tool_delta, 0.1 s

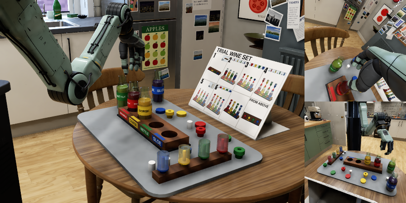R -89 359 1350, 0 100 -1, 40 1 92, 49, tips 19 22 148, 31 90 150, 8 90 150, -13 48 80. Base. Camera 576, 0 35 94, 100 0 0

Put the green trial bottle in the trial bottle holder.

R541531503499500500500t500499500i500500500m500501499r500500500 B500500500
